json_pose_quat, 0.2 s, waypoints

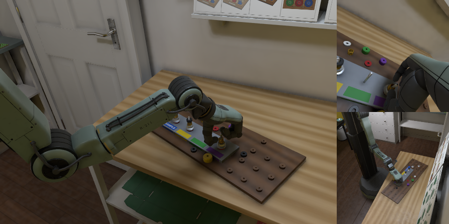R 636 -110 856, 0 0 -100, 99 -12 0, 13, tips 23 34 129, 23 79 130, 8 52 90, -13 49 79. Base. Camera 142 -632 1473, 43 70 -57, 80 -58 -12
{"arm": {"position": [0.636, -0.110, 0.856], "rotation": [0.000, 0.747, 0.664, -0.002], "gripper": 0.013, "thumb": [0.023, 0.034, 0.129], "index": [0.023, 0.079, 0.130], "middle": [0.008, 0.052, 0.090], "ring": [-0.013, 0.049, 0.079]}, "base": [0.000, 0.000, 0.000]}

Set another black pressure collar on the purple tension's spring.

{"arm": {"position": [0.638, -0.113, 0.877], "rotation": [0.000, 0.736, 0.677, -0.001], "gripper": 0.014, "thumb": [0.023, 0.033, 0.129], "middle": [0.008, 0.053, 0.089]}}
